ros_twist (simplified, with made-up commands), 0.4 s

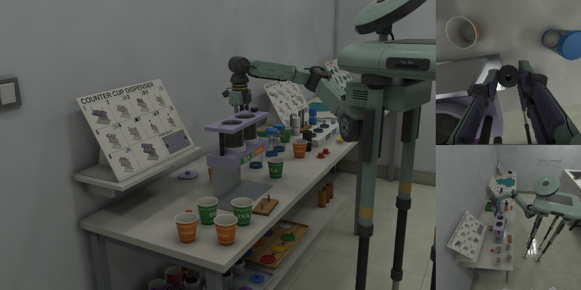R 672 147 228, 0 0 -100, 12 -99 0, 27. Base. Camera -552 1386 682, 71 -64 -29, -68 -73 -4

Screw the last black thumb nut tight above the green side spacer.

twist: {linear: {x: -0.030, y: 0.102, z: 0.201}, angular: {x: 0.00, y: 0.00, z: 0.61}}
gripper: {position: 0.010}
cmd_vel: {linear: {x: 0.000, y: 0.000}, angular: {z: 0.000}}
